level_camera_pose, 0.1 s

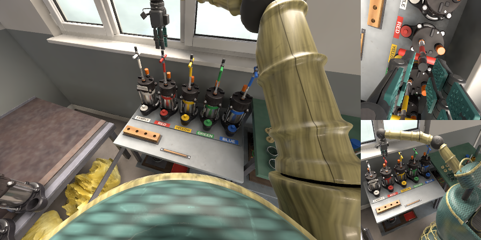R -103 277 771, 0 100 0, 29 0 96, 28. Base. Camera 822, 0 77 64, 100 0 0
R474569443500600500529500596028 B500500500

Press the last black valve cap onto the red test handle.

R472565436500600500529500596060
